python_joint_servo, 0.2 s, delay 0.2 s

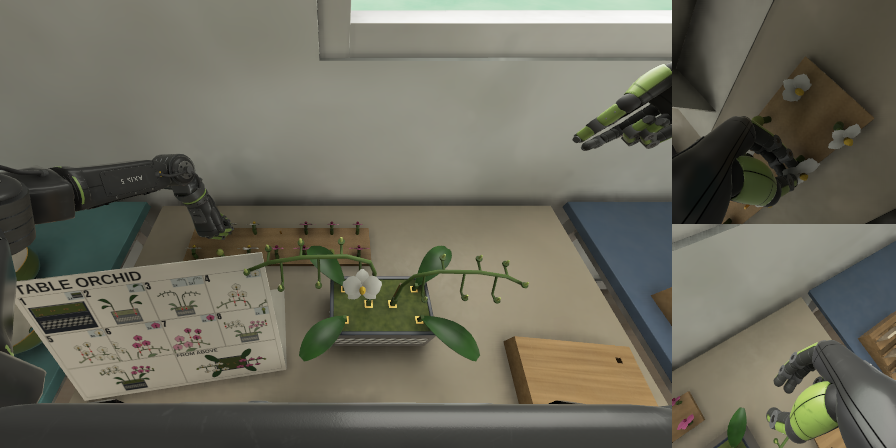R joints 120 75 -95 103 -84 99 -84, 431 -366 435, -2 55 -83, 44 -74 -50, 25, tips 15 27 124, 23 67 125, 6 67 125, -10 40 66, -21 39 60. L joints 81 42 -116 64 -67 59 6, 539 311 62, 52 -25 -82, 84 1 54, 0, tips 15 -39 124, 24 -55 126, 7 -53 126, -10 -41 65, -21 -39 59. Torso joints 444. Base. Head 0 54. Camera 96 -1 683, 58 0 -81, 0 -100 0
right.servo_j([2.101, 1.306, -1.652, 1.794, -1.468, 1.734, -1.465])
right.gripper.move(0.025)
right.move_thumb(0.015, 0.027, 0.124)
right.move_index(0.023, 0.067, 0.125)
right.move_middle(0.006, 0.067, 0.125)
right.move_ring(-0.010, 0.040, 0.066)
right.move_little(-0.021, 0.039, 0.060)
left.servo_j([1.411, 0.736, -2.029, 1.125, -1.162, 1.036, 0.098])
left.gripper.move(0.000)
left.move_thumb(0.015, -0.039, 0.124)
left.move_index(0.024, -0.055, 0.126)
left.move_middle(0.007, -0.053, 0.126)
left.move_ring(-0.010, -0.041, 0.065)
left.move_little(-0.021, -0.039, 0.059)
torso.move(0.444)
base.move(0.000, 0.000, 0.000)
head.move(0.002, 0.948)

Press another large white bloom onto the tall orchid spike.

right.move_middle(0.006, 0.066, 0.125)
right.move_ring(-0.010, 0.041, 0.066)
right.move_little(-0.021, 0.039, 0.059)
left.servo_j([1.428, 0.747, -2.029, 1.143, -1.166, 1.047, 0.107])
left.move_thumb(0.015, -0.045, 0.123)
left.move_index(0.024, -0.052, 0.124)
left.move_middle(0.006, -0.051, 0.124)
left.move_ring(-0.010, -0.041, 0.061)
left.move_little(-0.021, -0.040, 0.056)
